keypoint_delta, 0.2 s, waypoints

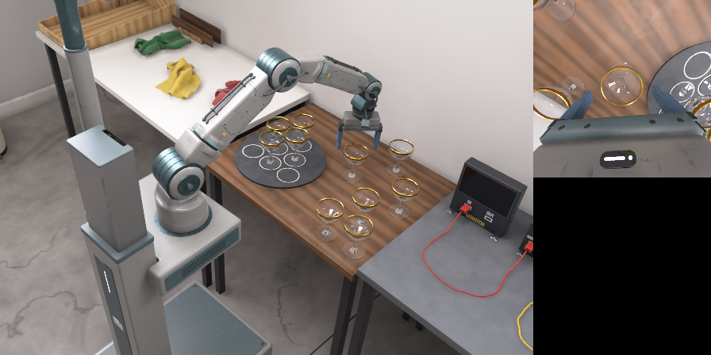R 328 1083 1441, 0 100 0, -100 0 -3, 110. Base. Camera 1220, 2 65 76, 100 -3 0

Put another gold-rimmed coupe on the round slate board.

R500511500500499500500499500 B500500500
